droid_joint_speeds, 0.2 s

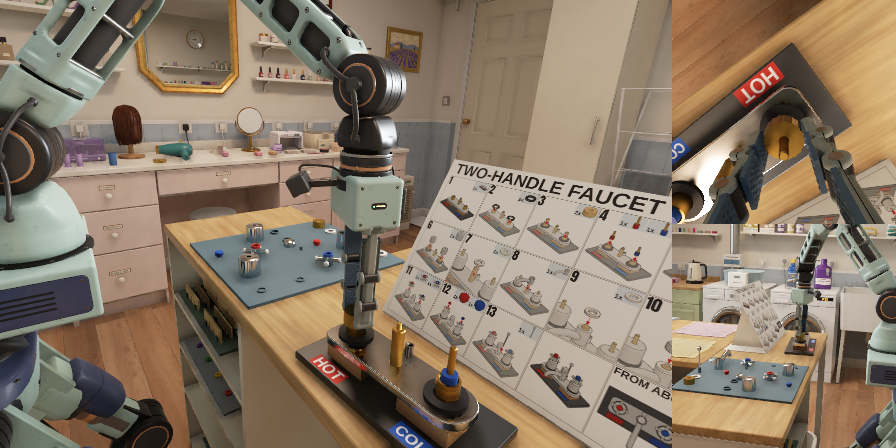R joints 11 34 -41 104 28 53 133, 386 -327 96, 0 0 -100, 30 95 0, 35. Torso joints 325. Base. Camera 90 -685 362, 55 77 -31, 82 -57 3

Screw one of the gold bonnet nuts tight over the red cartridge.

[-0.23, 0.17, -0.38, -0.03, 0.33, 0.15, 1.48, 0.82, 0.000, 0.000, 0.000, 0.00]
